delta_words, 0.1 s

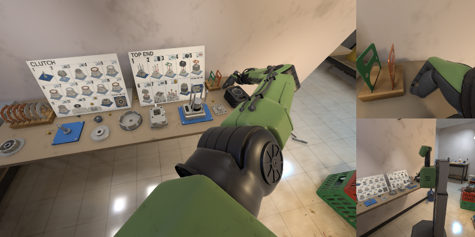R 329 555 682, -44 89 12, 27 0 96, 2, tips 16 32 124, 16 53 126, 7 44 66, -10 41 58. Base. Head -49 54. Camera 570, 0 81 58, 100 0 0

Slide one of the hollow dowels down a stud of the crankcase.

R up 4 ccw 1 close 1t500505499i501494498m500500500r500500500 B500500500 E500500
